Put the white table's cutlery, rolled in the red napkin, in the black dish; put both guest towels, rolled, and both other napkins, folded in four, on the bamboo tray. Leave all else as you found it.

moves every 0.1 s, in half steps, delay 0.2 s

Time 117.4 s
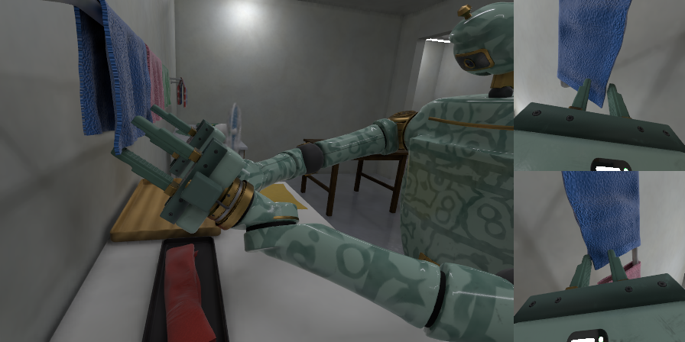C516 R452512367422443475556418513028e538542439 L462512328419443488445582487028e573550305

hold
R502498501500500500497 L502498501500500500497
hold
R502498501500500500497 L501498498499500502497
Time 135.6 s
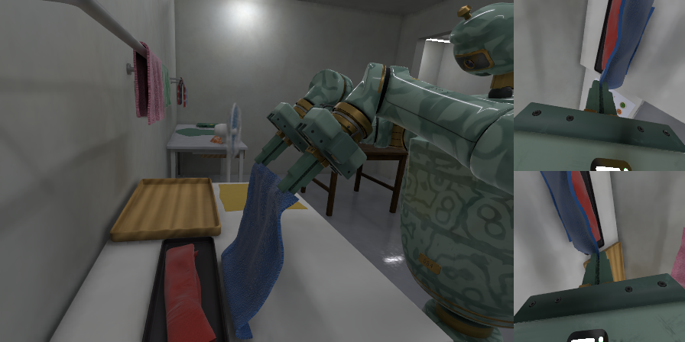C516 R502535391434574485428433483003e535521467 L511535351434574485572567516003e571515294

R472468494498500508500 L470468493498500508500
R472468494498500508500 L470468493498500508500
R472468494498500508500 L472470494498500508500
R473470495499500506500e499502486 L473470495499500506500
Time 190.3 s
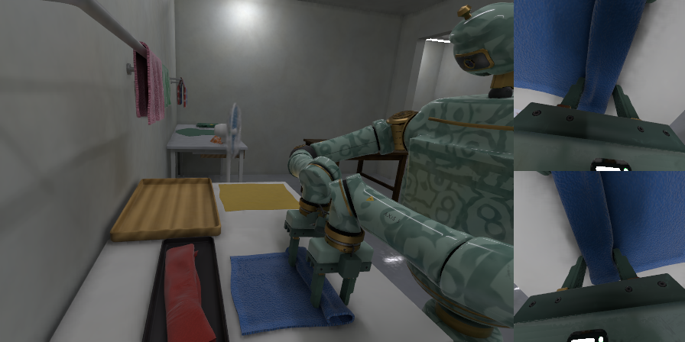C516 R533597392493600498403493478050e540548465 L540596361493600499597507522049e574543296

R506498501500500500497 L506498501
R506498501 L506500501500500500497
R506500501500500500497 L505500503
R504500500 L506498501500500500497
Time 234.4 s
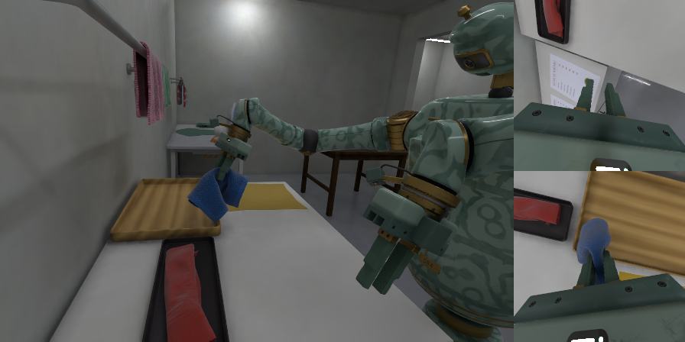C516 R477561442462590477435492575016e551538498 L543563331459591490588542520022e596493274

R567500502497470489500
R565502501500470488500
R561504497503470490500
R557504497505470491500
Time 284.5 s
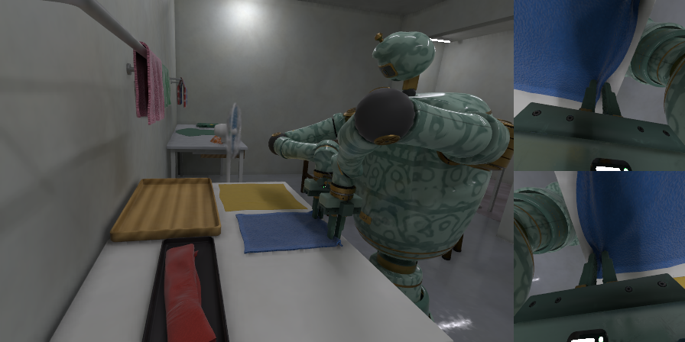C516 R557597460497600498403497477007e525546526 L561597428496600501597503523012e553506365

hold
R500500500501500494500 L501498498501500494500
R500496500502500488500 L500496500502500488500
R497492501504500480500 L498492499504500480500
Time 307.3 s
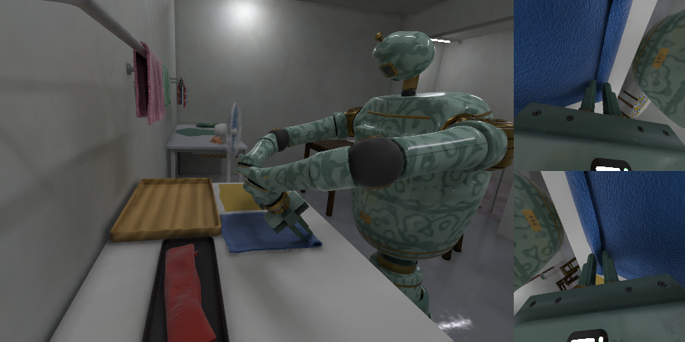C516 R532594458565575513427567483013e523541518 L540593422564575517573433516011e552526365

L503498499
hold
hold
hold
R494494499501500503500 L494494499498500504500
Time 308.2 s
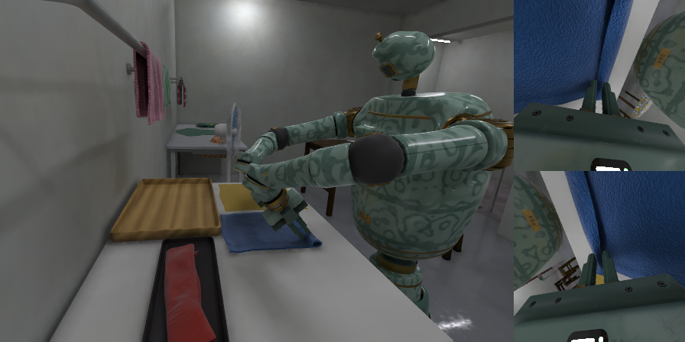C516 R529592458561578512424562483013e522539518 L537591421560578516576438518011e552524364

R494482499493500530500 L496482500493500530500
R498482499492500532500e503498529 L500484500493500533500
R503484499492500535500 L502486501493500533500
R508488498492500535500 L505488503493500533500
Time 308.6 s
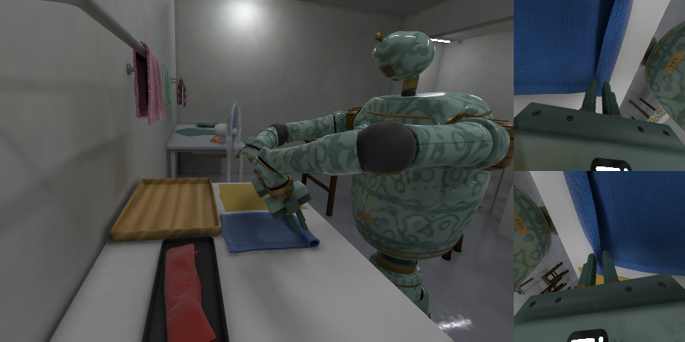C516 R527588457543590508412543480013e522537524 L536587421541590511588457520011e555517359

R513490498492500535500 L511492506491500534500
R517496498493500533500 L518496510491500534500
R521498500493500533500 L521498511493500533500
R522500498493500533500 L521498511493500533500
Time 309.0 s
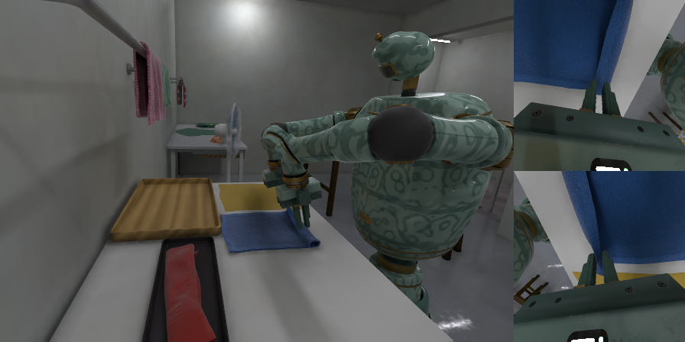C516 R530586457518598502404518478013e523536528 L538586422517598505596482523011e557511356

R523498496493500533500 L521498511493500533500
R517498498495500527500 L518498510495502527500
R513498498495500518500 L512496507497502519500
R507498499498498508500 L507498504497500510500
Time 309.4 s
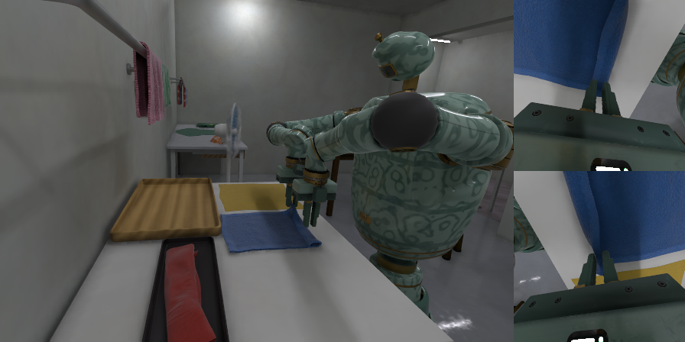C516 R534586457494600497403494478013e523535529 L542586425493600501597506522011e557507357

hold
R500500500500500500500
hold
hold
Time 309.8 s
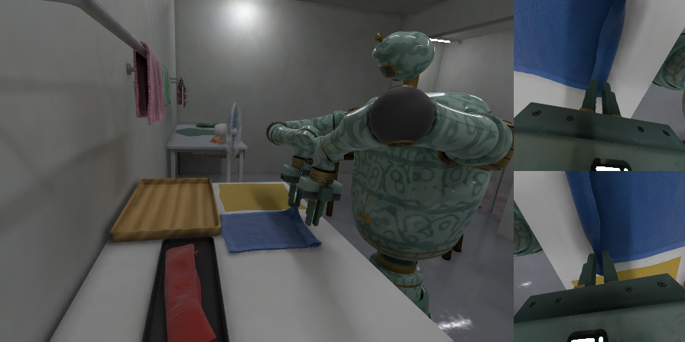C516 R535586457490599496403490478013e523535529 L543586425489599499597511522011e557506358

R499502502501500494500
R499504502503500486500
R498508504505500478500
R497510505506500472500
R497510505506500469500e503514499
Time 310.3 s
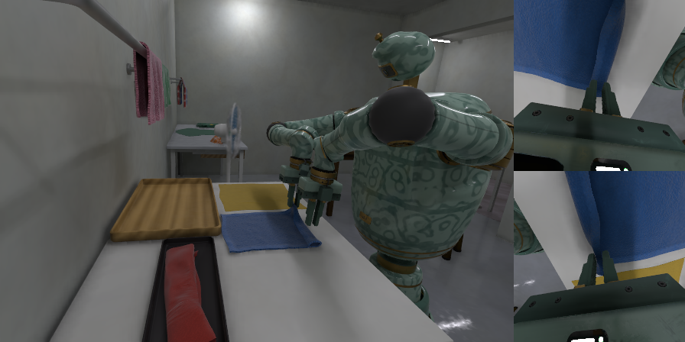C516 R534587457497600498403497478013e523536529 L543586425489599499597511522011e557506358

R495510504506500469500e503514495
R495510504507500470500e500510491
R495510504508500468500
R496512503507500467500
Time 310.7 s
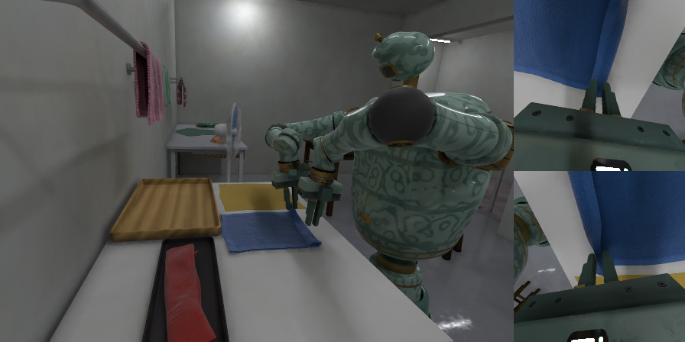C516 R533589458521598503405521478013e523538529 L543586425489599499597511522011e557506358

R495512502506500469500
R495512502507500470500
R495510502506500472500
R495508502505500478500
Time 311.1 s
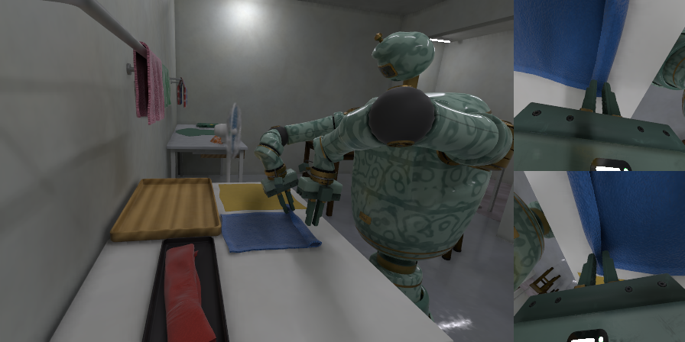C516 R532592458544590508413544480013e523540524 L543586425489599499597511522011e557506358

R497506501504500484500
R499502502502500492500
hold
R502500501500500500500
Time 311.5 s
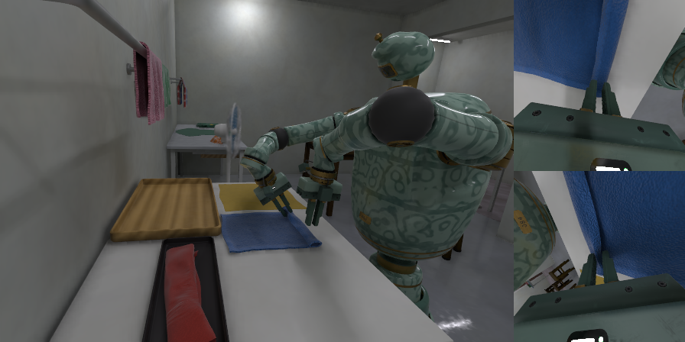C516 R531593458557581511421558482013e523540521 L543586425489599499597511522011e557506358

hold
R500498500500500500509
R500498500
hold
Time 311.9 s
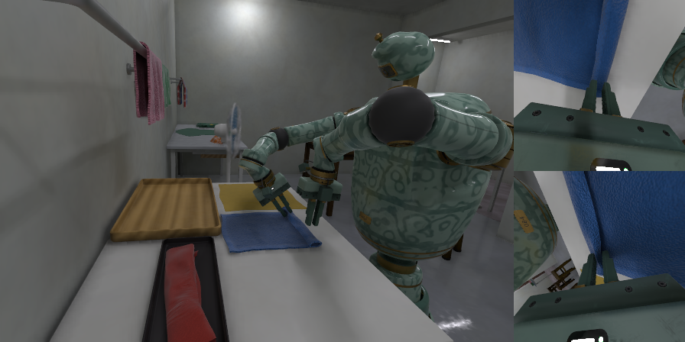C516 R531593458558581511421559482022e523540521 L543586425489599499597511522011e557506358

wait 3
R494498499500500504500
R486496497499500511500
R482492495497500519500
R482486495494500524500
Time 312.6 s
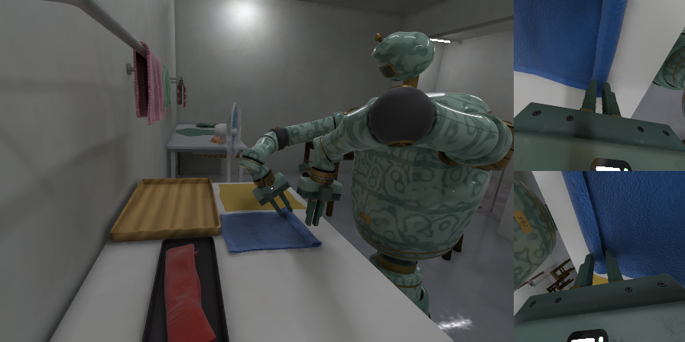C516 R529593458555583511419556482022e522540521 L543586425489599499597511522011e557506358

R489480494494500528500
R497478496493500533500
R505478496492500535500
R511482497492500532500
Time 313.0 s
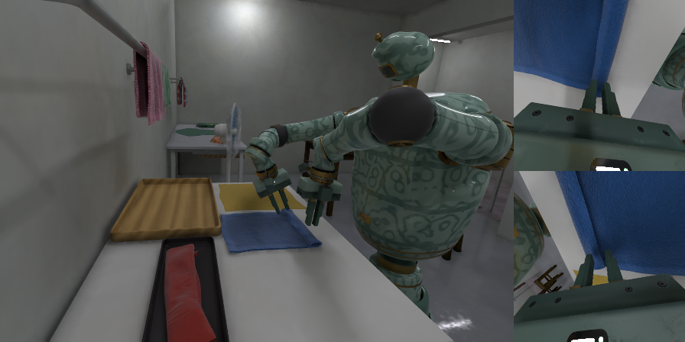C516 R527590457536593507409537479022e522537524 L543586425489599499597511522011e557506358

R517488498493500533500
R521492500493500533500e503502515
R526494498493500533500
R526494498492500532500
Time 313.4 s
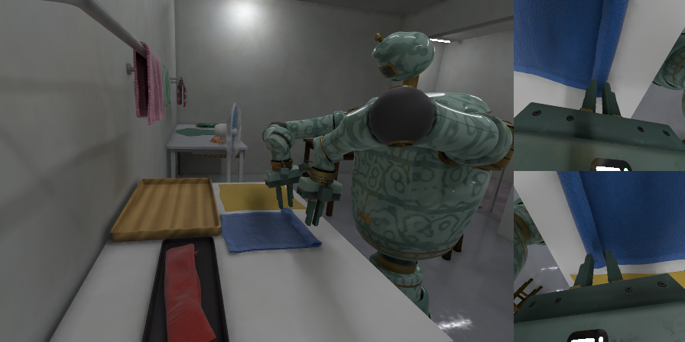C516 R530587457511599501403511478022e523536529 L543586425489599499597511522011e557506358

R521494500495500527500
R515496501497500519500
R509498500497500510500
hold
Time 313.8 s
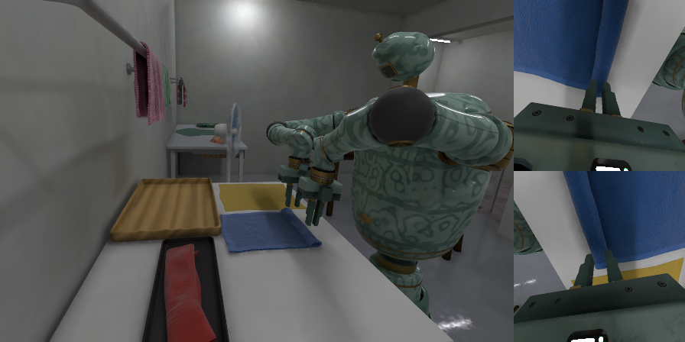C516 R534586457491600496403491478022e522535529 L543586425489599499597511522011e557506358

hold
R500504500501500498525 L500504500500500500533
R498510499 L499512502501500498500
R496518498502500496500 L497518501502500496500
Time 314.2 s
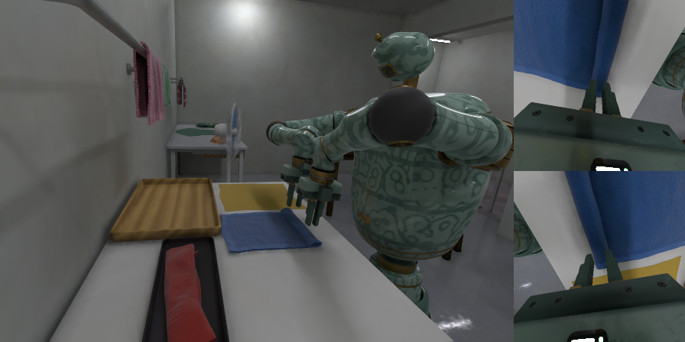C516 R535586457490599496403490478039e523535529 L543586425489599499597511522016e556506358

R494522499 L497522501500500496500
R496524500500498496500 L497522501
R496522500 L499522502501500498500
R498522499499500497500 L500522500502500496500
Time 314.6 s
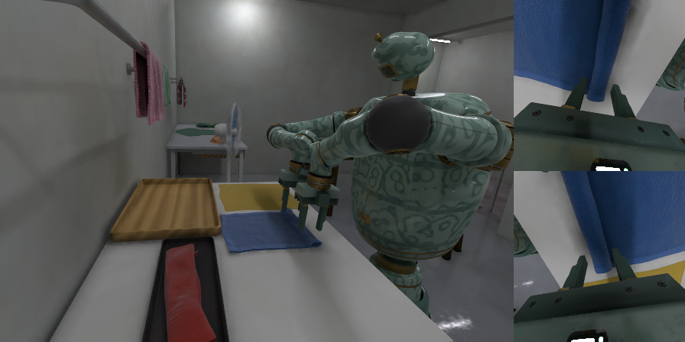C516 R534591456493600497403492478047e523539529 L542591425492600500597508523044e556510358

R500522500501500498500 L500520500
R500518500501500498500 L502516501501500498500
R502512501501500498500 L502510501
L500504500
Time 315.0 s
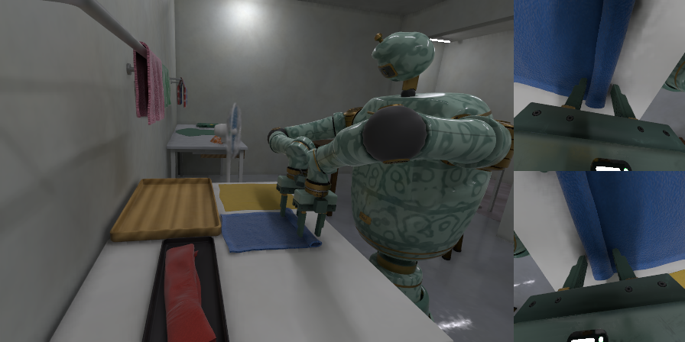C516 R533596456495600497403494478047e524542530 L542595425494600501597506523044e555514358

hold
hold
R500498500500500500497 L502500501500500500497
hold
R500500500500500500497 L500498500500500500497
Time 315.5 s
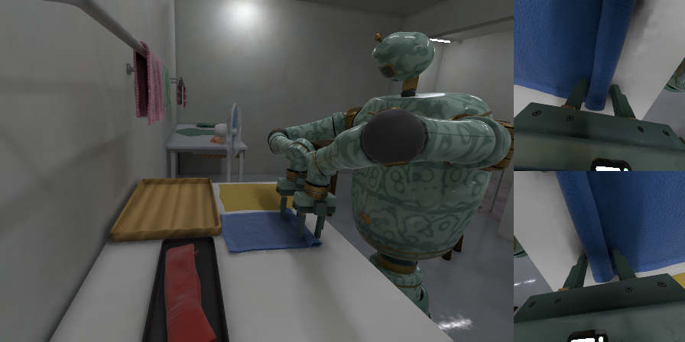C516 R533596456495600497403495478047e525542529 L542596425494600501597506523044e555514358

L500498500
R502500501500500500497 L500500500500500500497
hold
R503498499500500500497 L503498499500500500497
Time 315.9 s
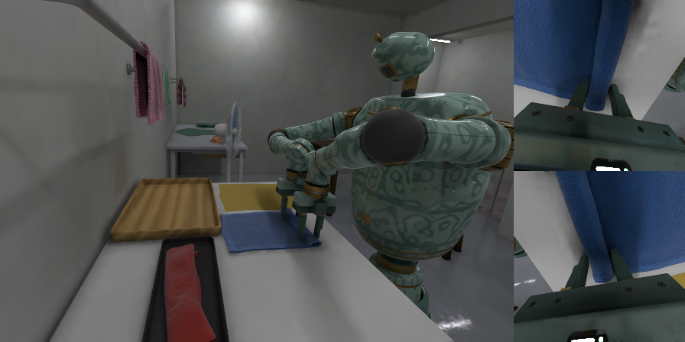C516 R533596456495600497403495478038e525543530 L542596425494600501597506523035e555514358

hold
R500500500500500500497 L500498500500500500497
R500500500 L500500500
R500498500500500500497 L500500500500500500497
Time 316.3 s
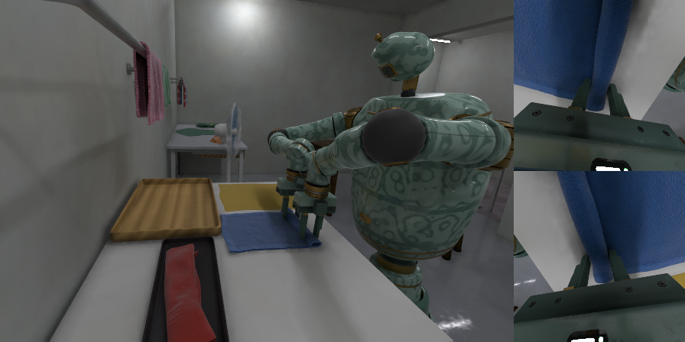C516 R533596456495600497403495478032e525542529 L542596425494600501597505523029e555514358

hold
R502500501500500500497 L502500501500500500497
hold
R500500500500500500497 L500498500500500500497
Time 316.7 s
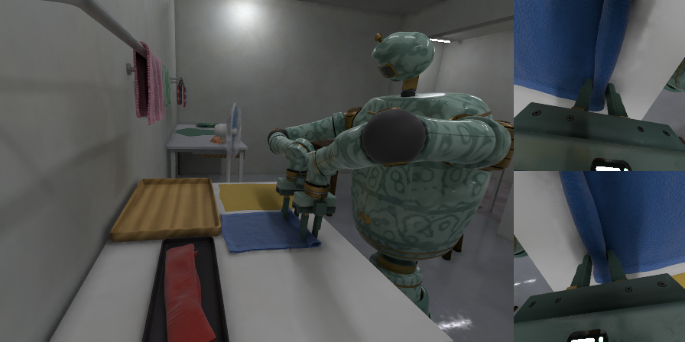C516 R533596456496600497403495477026e525542529 L542596425494600501597505523023e555514358

L500498500
R500498500500500500497 L500500500500500500497
L502500501
R502498501499500502497 L502498501500500500497
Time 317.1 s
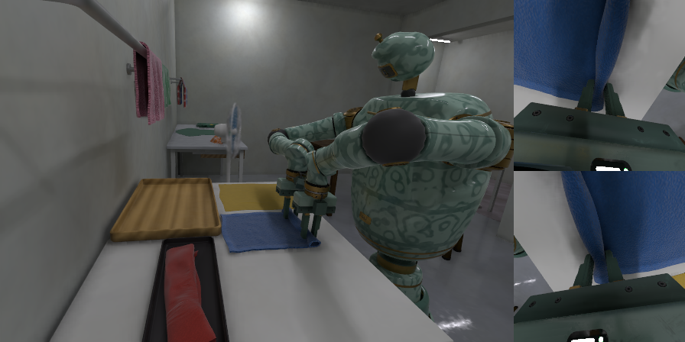C516 R533596456496600497403495477020e525542529 L542596425494600501597505523018e555514358

hold
R502500501500500500497 L500500500500500500497
R500500500
R500500500500500500497 L501500498500500500497
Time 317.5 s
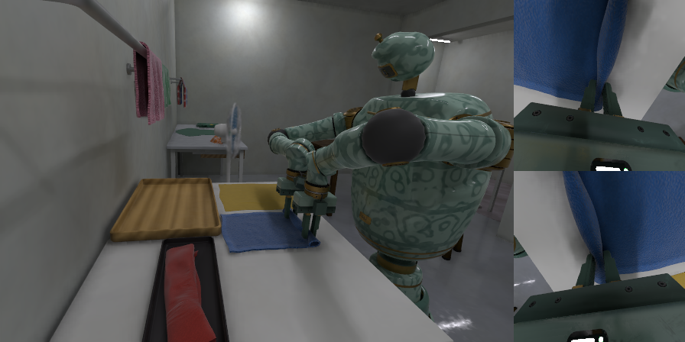C516 R533596456495600497403494478014e525542530 L542596425495600501597505523012e555514358

hold
R503500499500500500497 L502498501499500502497
hold
R500498500500500500497
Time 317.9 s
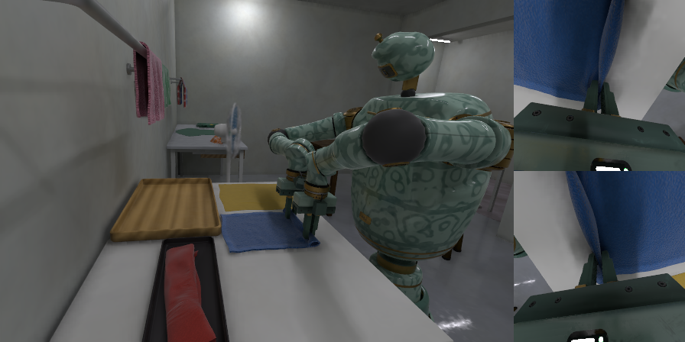C516 R533596456495600497403495477007e525543530 L542596425494600501597505523005e555514358

hold
hold
L500500500500500500508
hold
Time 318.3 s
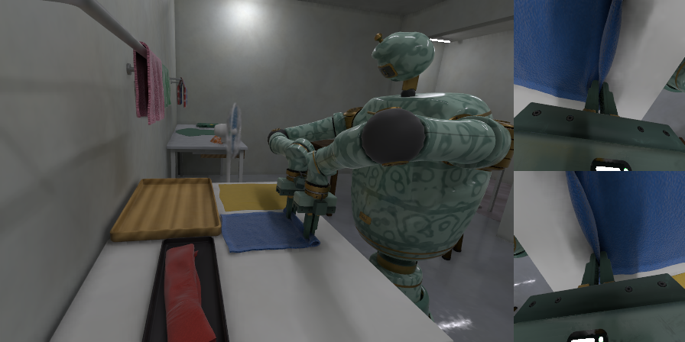C516 R533596456495600497403495477005e525542530 L542596425494600500597506523005e555514359

R502500501500500500508
hold
hold
hold
R498494499501500494500 L498494499501500494500
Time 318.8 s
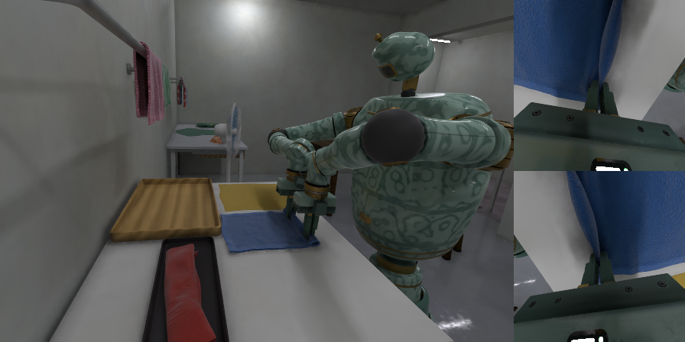C516 R533596456495600497403495477006e525542530 L542596425494600500597506523006e555514359

R496488500502500488500 L496488498502500488500
R494482499503502481500e497492494 L495482497504500480500
R492480498506502476500 L492480498506500476500
R492480498507500474500 L489480499505500473500
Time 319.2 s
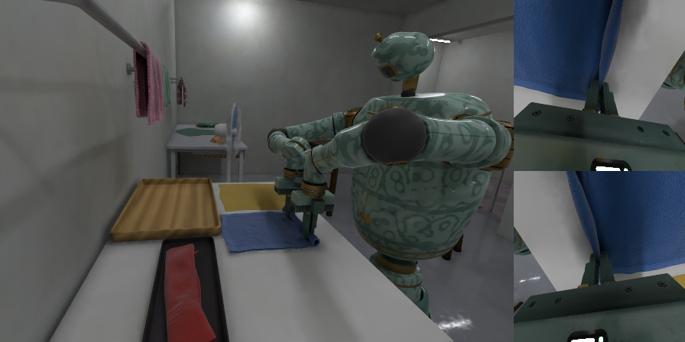C516 R532594456504600499402503478006e524541529 L541594425503600502597497522006e556514358

R492484498505500473500 L490484497505500473500
R492488498505500473500 L491488500505500473500
R490492497506500472500 L491492500506500472500
R489494499505500473500 L490494497506500472500
